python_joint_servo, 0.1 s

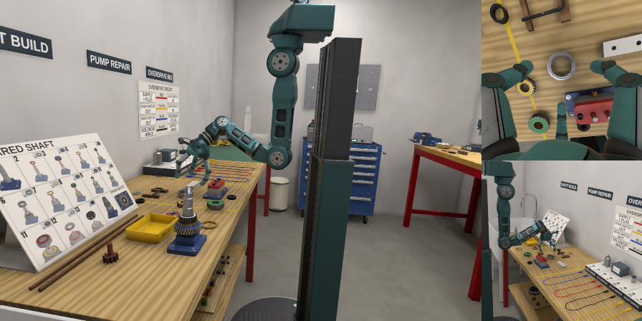R joints 18 -7 128 36 -81 126, 424 -37 88, 29 -3 -96, -75 -62 -21, 99, tips 0 -58 153, 50 29 153, -50 29 153. Torso joints 748. Base. Camera 209 1095 381, 1 -98 -19, -100 -2 4
arm.servo_j([0.322, -0.122, 2.234, 0.633, -1.406, 2.201])
arm.gripper.move(0.099)
arm.move_thumb(0.000, -0.058, 0.153)
arm.move_index(0.050, 0.029, 0.153)
arm.move_middle(-0.050, 0.029, 0.153)
torso.move(0.748)
base.move(0.000, 0.000, 0.000)

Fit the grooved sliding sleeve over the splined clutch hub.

arm.servo_j([0.291, -0.068, 2.170, 0.590, -1.436, 2.253])
arm.gripper.move(0.091)
arm.move_thumb(0.000, -0.053, 0.153)
arm.move_index(0.046, 0.027, 0.153)
arm.move_middle(-0.047, 0.027, 0.153)
